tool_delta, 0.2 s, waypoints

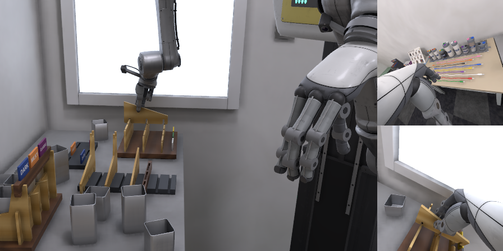R -176 412 1448, -18 98 3, 1 -3 100, 1, tips 17 40 134, 26 58 135, 7 58 135, -11 47 60. L 172 187 469, 0 100 0, 75 0 66, 104, tips 9 10 133, 25 -112 135, 6 -113 135, -11 -113 131. Base. Camera 560, 1 31 95, 100 -4 0

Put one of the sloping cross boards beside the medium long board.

R492499543501501499499t501513495i498493497m500493497r500499500 L499500500500500500500 B500500501
